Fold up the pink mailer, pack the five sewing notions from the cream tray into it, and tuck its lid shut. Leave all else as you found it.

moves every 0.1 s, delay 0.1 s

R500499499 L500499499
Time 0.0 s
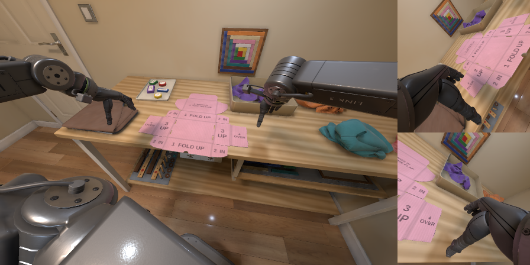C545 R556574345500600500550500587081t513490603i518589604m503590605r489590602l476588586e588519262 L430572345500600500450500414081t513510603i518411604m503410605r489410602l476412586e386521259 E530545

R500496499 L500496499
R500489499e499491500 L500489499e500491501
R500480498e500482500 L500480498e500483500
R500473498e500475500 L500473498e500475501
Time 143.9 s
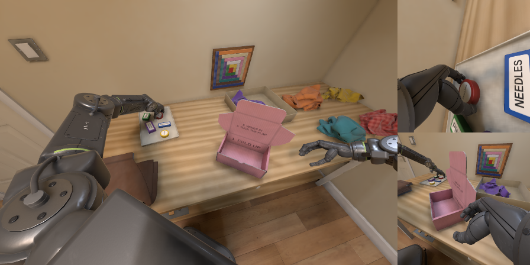C548 R601608315440577479467500594034t513516604i518563605m503563605r489563602l477565592e620565231 L433641416470594515455500411061t512493604i519415606m505423605r492467556l482467550e420562326 E527548

Lt500495500m500505500
Lt500496500m500505500
Lt501500500m501500500
Lt501495500i500503501m500502500r500499498l500500499
Lt501489499i500506501m500505499r500500497l501500498
Lt500486499i500507502m500507499
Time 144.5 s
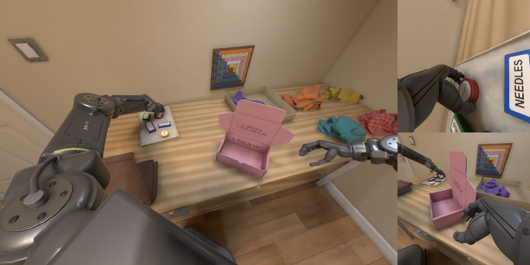C548 R601608315440577479467500594034t513516604i518563605m503563605r489563602l477565592e620565231 L433641416470594515455500411057t513489604i520414605m505426605r492466555l482467550e420562326 E527548

Lr500500497l501500498
Li500503501m500510499l501500498
Lr500500498
Li500502500m500511499r500500498l500500498
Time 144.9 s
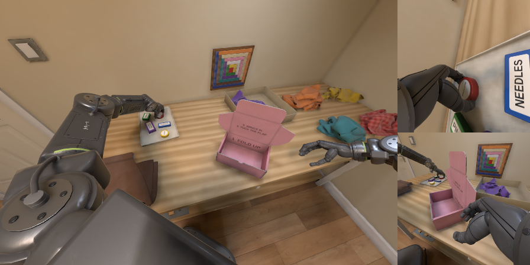C548 R601608315440577479467500594034t513516604i518563605m503563605r489563602l477565592e620565231 L433641416470594515455500411051t513486605i519420607m505425605r492467552l483467547e420562326 E527548

Lr500500498l500500498
L500498498
Lt500489498i500501500r500500498l500500498
hold
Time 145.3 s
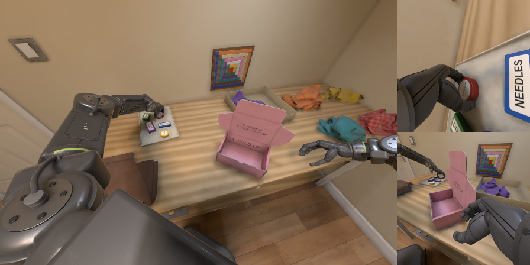C548 R601608315440577479467500594034t513516604i518563605m503563605r489563602l477565592e620565231 L433641416470594515455500411050t513486605i519422607m505426605r492467550l482467545e420562325 E527548

hold
L502485498
L505471495t499489498r500499499l500499499
L516461485
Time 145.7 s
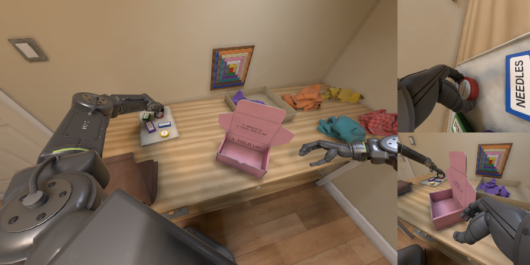C548 R601608315440577479467500594034t513516604i518563605m503563605r489563602l477565592e620565231 L433637416470594515455500411050t513486604i519422607m505425605r492467549l482467544e418560325 E527548

L529461474e478473490
L541466464e481477490
L547472459r500499499l500499500e485483491
L550478456500501498500e488489491
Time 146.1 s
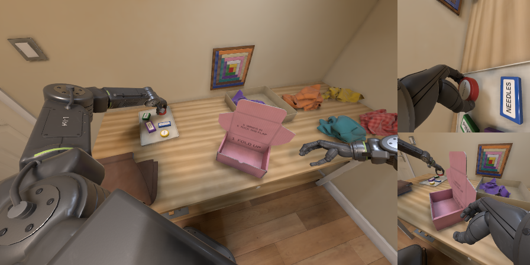C548 R601608315440577479467500594034t513516604i518563605m503563605r489563602l477565592e620565231 L445626406469594516455500411050t513486604i519422607m505425605r492466548l482466543e411552321 E527548

L550482455500503496500
L550485453501505493500
L549487451501507490500m500511498r499499499
L550488450501509488500
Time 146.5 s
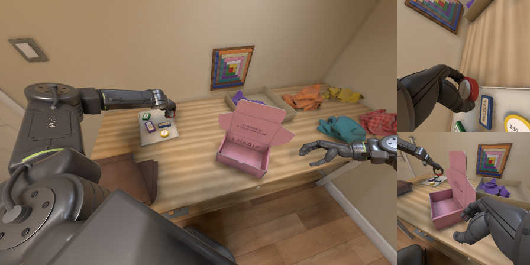C548 R601608315440577479467500594034t513516604i518563605m503563605r489563602l477565592e620565231 L461620391476595518451505413050t513486604i519422607m505425605r492465547l482465543e406551318 E527548

L549489450500510487500
L550491450500511487500e495501497
L551492451500512487500e500501500
L553494452500513487500e505501504
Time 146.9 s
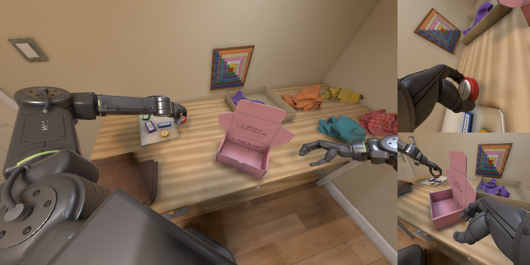C548 R601608315440577479467500594034t513516604i518563605m503563605r489563602l477565592e620565231 L478617376492597521443513419050t513486604i519422607m505426605r491464547l482465543e404551316 E527548

L555495454499513488500e511502508
L556496457499514490500e518503513
L558497461499514492500e525504518
L560498464499515496500e534501523
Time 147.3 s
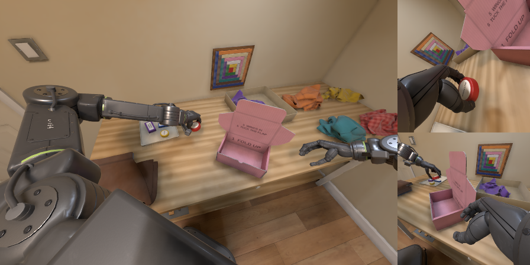C548 R601608315440577479467500594034t513516604i518563605m503563605r489563602l477565592e620565231 L497615362507597521433520429050t513487604i519422607m505426605r491464547l482465543e409552320 E527548

L562499468499517500500e543500526
L563500471499519504500e550495527
Re499499501 L563501473499521506500e557491525
Re500499502 L562501474499522508500e562487523
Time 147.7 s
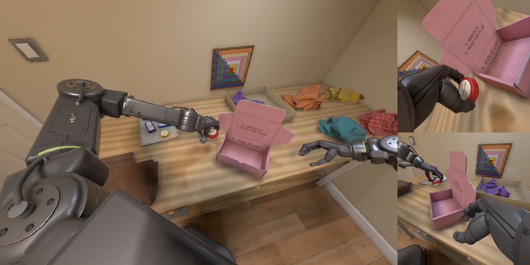C548 R601608315440577479467500594034t513516604i518563605m503563605r489563602l477565592e620565231 L519616352509598518419518444050t513487604i519422607m505426605r491464547l482465543e424552328 E527548

L559502476500521510500e565485518
R500499499 L551506480503515511500e563490514
L541514484506509512500e560497509
L531531488510504513500e557512506
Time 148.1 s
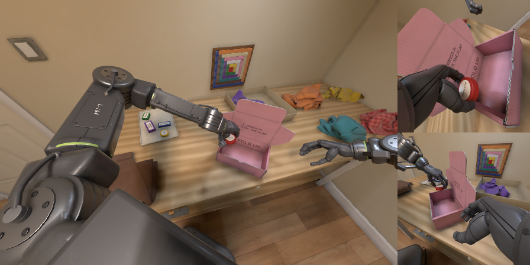C548 R601608315439577479467500594034t513516604i518563605m503563605r489563602l477565592e620564231 L536618345500598519408507461050t513487604i519422607m505426605r491464547l482465543e445548334 E527548

L522549491512501512500e554527501
L514553494510499509500e541531499
L507548497507499505500
L502536498
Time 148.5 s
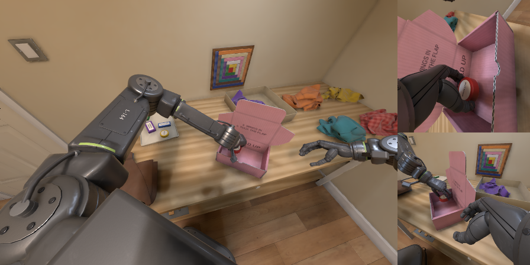C548 R601607315439577479467500594034t513516604i518563605m503563605r489563602l477565592e620564231 L542633343488595530408500462050t513487604i519422607m505426605r491464547l482465543e460555334 E527548

L499525499502500501500
L498514499
hold
hold
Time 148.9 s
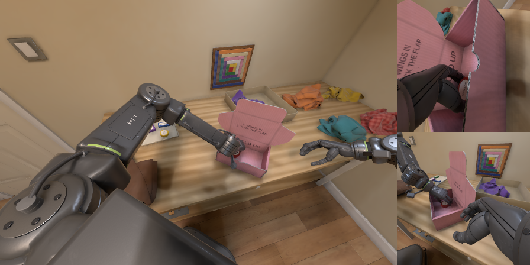C548 R601607315440577479467500594034t513516604i518563605m503563605r489563602l477565592e620564231 L542640343487594531408500462050t513487604i519422607m505426605r491464547l482465543e462560333 E527548

L499500499
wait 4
L498499501
hold
Lt498489498m501510499
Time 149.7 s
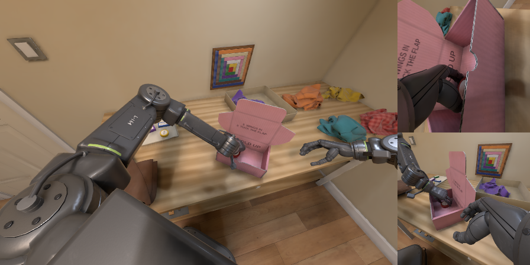C548 R601607315439577479467500594034t513516604i518563605m503563605r489563602l477565592e620564231 L542640343487594531408500462050t513487604i519422607m505426605r491464547l482465543e461560333 E527548

hold
hold
Lt500494500m500505500
Lt501500500m499500500
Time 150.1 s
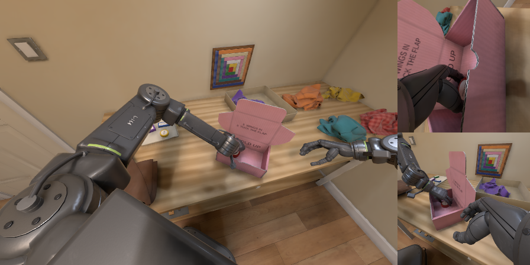C548 R601607315439577479467500594034t513516604i518563605m503563605r489563602l477565592e620564231 L542640343487594531408500462050t511487604i519422607m506425605r491464547l482465543e461560333 E527548

Lt501501500i500499500m499499500
Lt501501500i500498500m499499500
Lt500502500i500497500m500498500
Lt500503500i500497500m500497500
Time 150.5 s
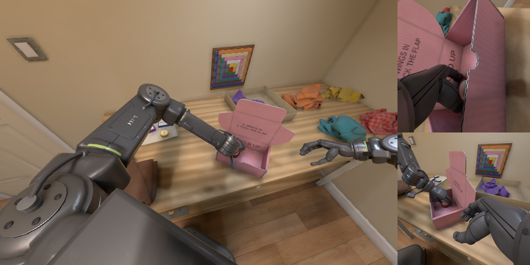C548 R601607315439577479467500594034t513516604i518563605m503563605r489563602l477565592e620564231 L542640343487594531408500462054t512488604i520420607m505424605r491464547l482465543e461560333 E527548

Lt500513500i500495499m500492500r500500502l500500501
Lt501516500i500494498r500501503l501502505
Li500494498r500502506l500501504
Lr500501503l500501502
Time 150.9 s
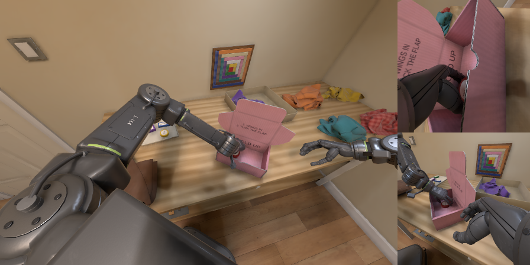C548 R601607315439577479467500594034t513516604i518563605m503563605r489563602l477565592e620564231 L542640343487594531408500462073t512502605i519416606m505417605r491465549l482466546e461560333 E527548

Li500495499l501501502
Lt500501500r500500502l501501502
Li500498499l501501502
Li500501500
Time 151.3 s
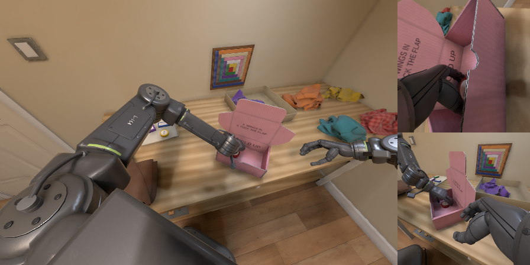C548 R601607315439577479467500594034t513516604i518563605m503563605r489563602l477565592e620564231 L542640343487594531408500462079t513506604i519412605m505416605r491466553l482468548e461560333 E527548

L498495499i500503501r500500502l500500501
L498487499i500503501
L498477500498500499500
L498467501495501498500
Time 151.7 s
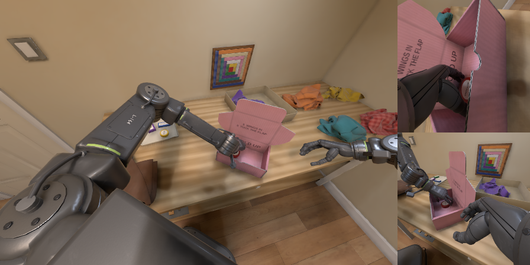C548 R601607315439577479467500594034t513516604i518563605m503563605r489563602l477565592e620564231 L542636343487594531408500462078t513506604i519415605m505416605r491466555l482468550e460558334 E527548

L496463502490502496500e484471503
L494463503485504494500
L491466505480505493500
L489470506478506492500
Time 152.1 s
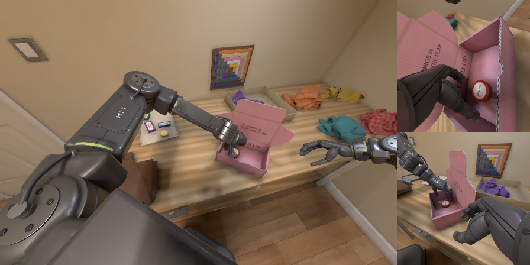C548 R601608315439577479467500594034t513516604i518563605m503563605r489563602l477565592e620564231 L541625344493598517406500465078t513506604i519415605m505416605r491466555l482468550e454549334 E527548

L486474508482504492500
L482480509489500493500
L474486511497494494500
L464490512503487493500
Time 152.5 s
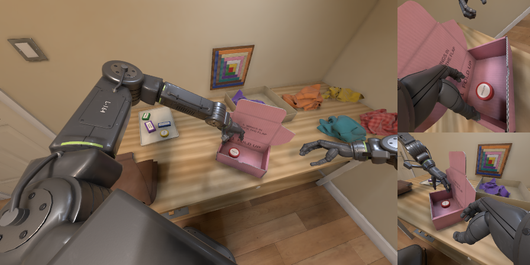C548 R601608315439577479467500594034t513516604i518563605m503563605r489563602l477565592e620564231 L536618346502600502406502467078t513506604i519415605m505416605r491466555l482468550e444544333 E527548

L456493515506482493500
L452495516508479492500
L449496518509478492500e449517484
L446497519509478493500
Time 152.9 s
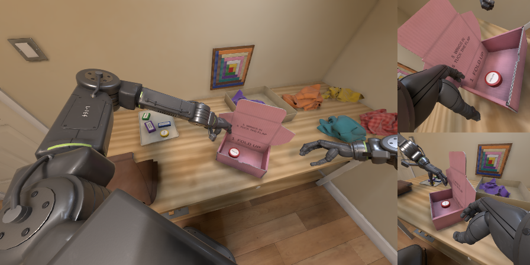C548 R601608315439577479467500594034t513516604i518563605m503563605r489563602l477565592e620564231 L521616352509599511416514447078t513506604i519415605m505416605r491466555l482468550e427550329 E527548

L443498520507479495500
L441499520505481497500
L440501520502483499500
L439504520500485501500
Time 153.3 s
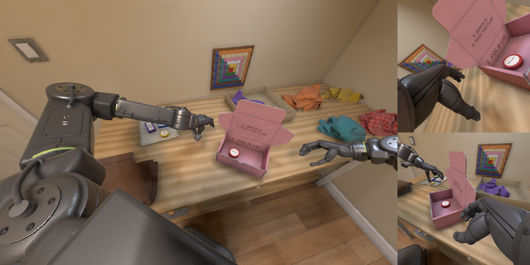C548 R601608315439577479467500594034t513516604i518563605m503563605r489563602l477565592e620564231 L502616359510597520431521431078t513506604i519415605m505416605r491466555l482468550e410553321 E527548

L438506520499486501500
L437509519497487502500
L435511518496487502500
L434513518495488502500
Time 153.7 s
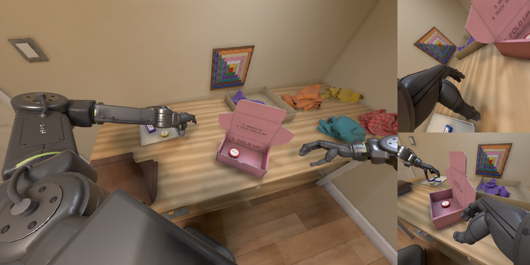C548 R601608315440577479467500594034t513516604i518563605m503563605r489563602l477565592e620564231 L481619366506598518442518420078t513506604i519415605m505416605r491466555l482468550e399554312 E527548

L433515518493489502500
L433517517491491502500
L434519517490492502500
L434520516488494502500
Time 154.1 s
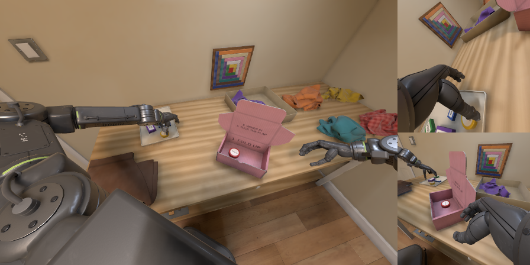C548 R601608315440577479467500594034t513516604i518563605m503563605r489563602l477565592e621564231 L458625372502600509451509413078t513506604i519415605m505416605r491466555l482468550e392554303 E527548

L446517513490495502500
L466510508
L486503503497499501500
hold
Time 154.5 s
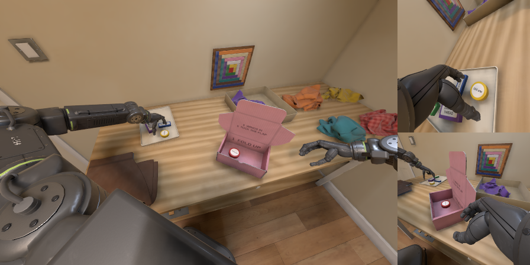C548 R601608315440577479467500594034t513516604i518563605m503563605r489563602l477565592e621564231 L445629375501600500455501411078t513506604i519415605m505416605r491466555l482468550e391554301 E527548

hold
hold
L505507501t500497500i500502500m500502500
L510515503t500494500i500504500m500505500
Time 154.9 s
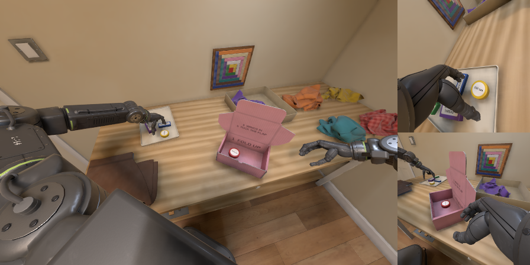C548 R601608315440577479467500594034t513516604i518563605m503563605r489563602l477565592e621564231 L445630376501600500455500411077t513505604i519416606m505416605r491466555l482468550e391555302 E527548

L515524505i501504500
L515528505t500495500i501504500m500505500
L512525503t500495500i500504500m500505500
L506519501t500495500i500504500m500505500
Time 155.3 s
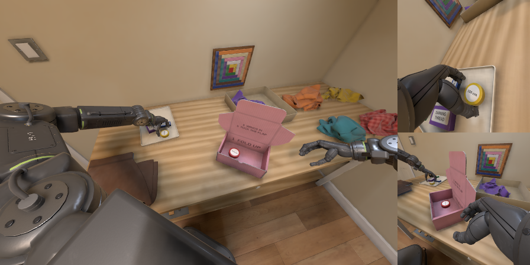C548 R601608315440577479467500594034t513516604i518563605m503563605r489563602l477565592e620564231 L449638377500600499455500411064t513499604i520421606m505422605r491466555l482468550e396556308 E527548

L502510499t500495500i500504500m500505500
L500504499t500495500i500504500m500505500
Lt500495500i500504500m500505500
Lt500495500i500504500m500505500
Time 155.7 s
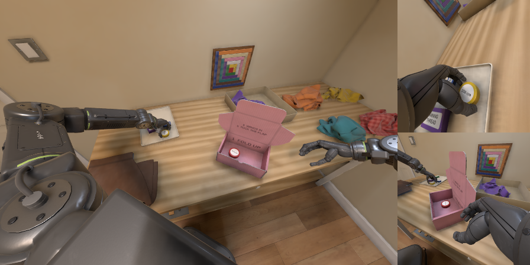C548 R601608315440577479467500594034t513516604i518563605m503563605r489563602l477565592e621564231 L450641378501600500455500411053t513493604i520426606m505429605r491466555l482468550e397557309 E527548

Lt500496500i500504500m500505500
Lt500496500i500504500m500505500
Lt500496500i500504500m501505500
Lt500501500i500505500m501500500
Li500505500
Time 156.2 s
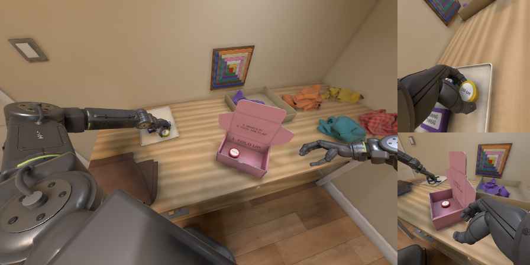C548 R601608315440577479467500594034t513516604i518563605m503563605r489563602l477565592e621564231 L450641378500600500455500411045t513490605i520431606m505433606r491466555l482468550e397557309 E527548

Lt500498500i500501500m500502499
Lt500491500i500501500m500505499r500500499
Lt501485498i499503499m499507498r500500497l501499498
Lt501484498i499505499m499507499
Li499507499m500508498
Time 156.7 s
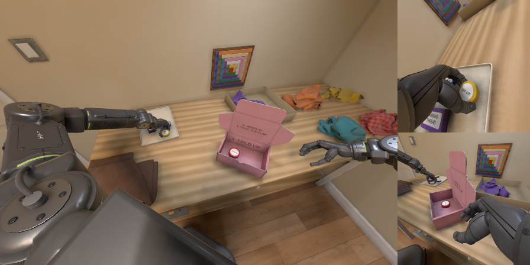C548 R601608315440577479467500594034t513516604i518563605m503563605r489563602l477565592e621564231 L450641378500600500455500411043t513489605i520432605m505433605r491466553l482467549e397557309 E527548

L501499499r500500498l500500498
Lm500509498r500500498
Lr500500498l500500498
hold
Lt500486498r500499498l501499498
